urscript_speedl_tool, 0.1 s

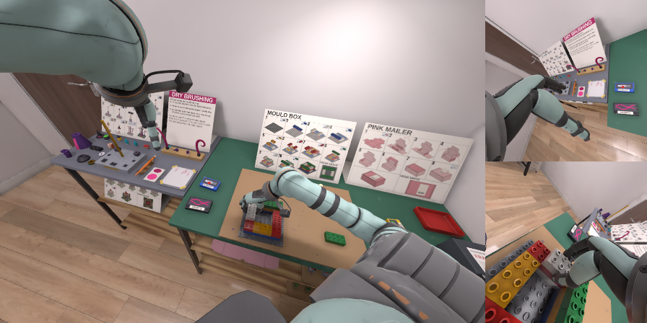R 60 534 321, 0 100 0, -98 0 19, 26, tips 13 18 104, 19 57 105, 4 57 104. L -187 202 303, 0 100 0, 52 0 -86, 81, tips 13 10 103, 18 -89 104, 3 -90 105. Base. Camera 598, 4 67 74, 100 -5 0

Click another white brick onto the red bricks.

speedl(in_tool([-0.004, -0.002, -0.018, 0.00, 0.00, 0.00]), a=5) # right
rq_move(167) # right
set_thumb([0.005, -0.012, 0.001]) # right
set_index([0.000, 0.017, 0.002]) # right
set_middle([0.000, 0.016, 0.001]) # right
speedl(in_tool([0.004, -0.004, 0.001, 0.00, 0.00, 0.00]), a=5) # left
rq_move(0) # left
set_thumb([0.000, 0.000, 0.000]) # left
set_index([0.000, 0.000, 0.000]) # left
set_middle([0.000, 0.000, 0.000]) # left
set_base([0.000, 0.000, 0.00])
